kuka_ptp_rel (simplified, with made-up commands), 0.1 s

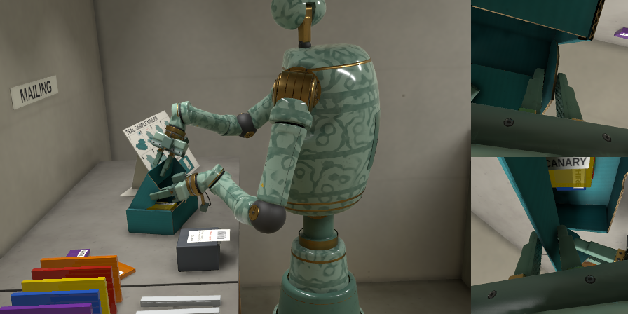R joints 52 12 -53 92 72 -95 -7, 517 26 175, 33 42 -84, -93 3 -36, 21. L joints 12 24 -47 112 -24 -65 86, 491 126 129, 96 -1 -27, 1 100 -2, 16. Torso joints 434. Base. Camera -97 1493 634, 23 -94 -26, -97 -22 -5

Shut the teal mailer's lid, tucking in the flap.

R: GRIP(19.6)
